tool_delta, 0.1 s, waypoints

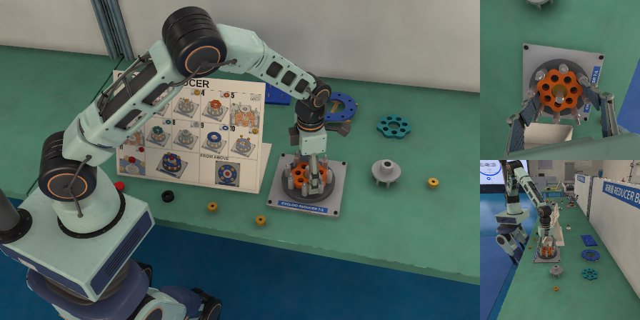R 104 973 831, 0 100 0, 12 0 -99, 96. Base. Camera 1024, -6 74 67, 100 8 0

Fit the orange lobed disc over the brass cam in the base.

R500500506500500500491
